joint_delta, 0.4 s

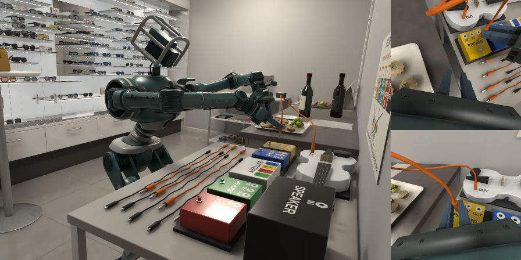R joints 95 3 -92 77 -128 43 51, 599 173 959, 65 57 -50, 66 -75 1, 12. L joints 132 71 -119 113 -83 64 18, 491 294 972, 50 -22 -84, -39 -92 1, 21. Torso joints 262. Base. Camera 1044 -934 1179, -61 76 -22, 77 64 4

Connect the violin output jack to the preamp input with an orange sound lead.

R489426501352561455408488
